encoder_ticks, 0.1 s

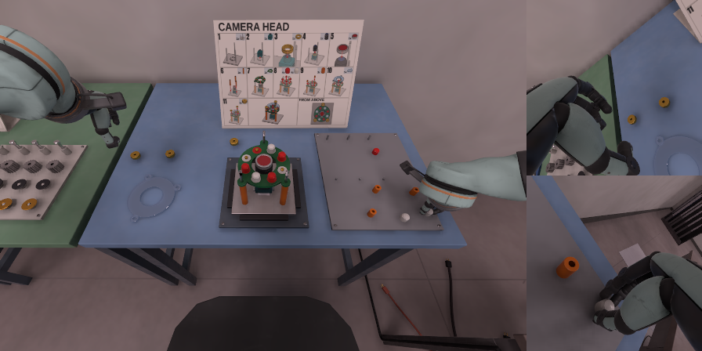R joints 102 83 -131 127 -154 90 -56, 374 -412 16, 0 0 -100, 26 -97 0, 13, tips 13 24 105, 20 49 106, 5 50 106. L joints 92 91 -76 133 96 -95 116, 447 284 203, 0 0 -100, -94 -34 0, 25, tips 13 -13 91, 13 -66 91, 5 -36 63. Torso joints 251. Base. Head 0 48. Camera 131 0 509, 58 0 -82, 0 -100 0
3204,2996,561,3494,293,3074,1409,13,13,24,105,20,49,106,5,50,106,3099,3084,1186,3559,3138,967,3368,25,13,-13,91,13,-66,91,5,-36,63,251,0,0,2048,2047,2595

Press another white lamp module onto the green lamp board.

3203,2996,561,3494,293,3074,1410,11,13,23,105,20,43,105,5,50,105,3099,3084,1186,3559,3138,967,3368,25,13,-13,91,13,-66,91,5,-36,63,251,0,0,2048,2047,2594
